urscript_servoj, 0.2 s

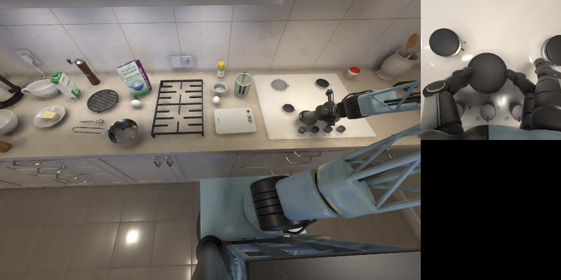R joints 86 30 42 130 -153 -6 -168, 515 -384 31, 51 -4 -86, -1 -100 4, 68, tips 0 -51 175, 30 98 175, 0 40 178, -30 96 176. Torso joints 486. Base. Camera 6 200 713, 49 -2 -87, -5 -100 0
servoj([1.4961, 0.5204, 0.7295, 2.2607, -2.6623, -0.1048, -2.9406])
rq_move(141)
set_thumb([0.000, -0.051, 0.175])
set_index([0.030, 0.098, 0.175])
set_middle([0.000, 0.040, 0.178])
set_ring([-0.030, 0.096, 0.176])
set_torso([0.486])
set_base([0.000, 0.000, 0.0000])

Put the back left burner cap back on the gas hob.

servoj([1.4993, 0.5030, 0.7334, 2.2605, -2.6580, -0.1196, -2.9363])
rq_move(166)
set_thumb([0.000, -0.023, 0.170])
set_index([0.030, 0.099, 0.175])
set_middle([0.000, -0.004, 0.161])
set_ring([-0.030, 0.095, 0.176])
set_base([0.000, 0.000, -0.0001])
